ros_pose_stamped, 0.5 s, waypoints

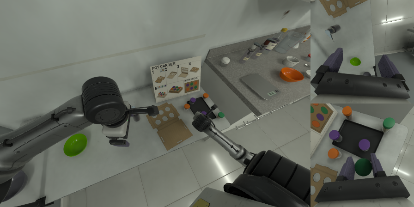R 275 -490 117, 19 -68 -71, -96 -27 1, 43. L 377 -38 429, 0 -2 -100, -78 62 -2, 94. Base. Camera 215 -42 788, 42 -32 -85, -61 -79 0
right_pose: {position: {x: 0.2748, y: -0.4901, z: 0.1168}, orientation: {x: 0.739, y: -0.556, z: 0.303, w: 0.231}}
right_gripper: {position: 0.0427}
left_pose: {position: {x: 0.3770, y: -0.0381, z: 0.4293}, orientation: {x: 0.435, y: -0.900, z: 0.011, w: 0.004}}
left_gripper: {position: 0.0940}
base: {forward: 0.0000, left: 0.0000, turn_left: 0.000}

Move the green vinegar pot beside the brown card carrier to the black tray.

right_pose: {position: {x: 0.3512, y: -0.5783, z: 0.1031}, orientation: {x: 0.794, y: -0.473, z: 0.329, w: 0.194}}
right_gripper: {position: 0.0367}
left_pose: {position: {x: 0.3770, y: -0.0379, z: 0.4294}, orientation: {x: 0.435, y: -0.900, z: 0.011, w: 0.004}}
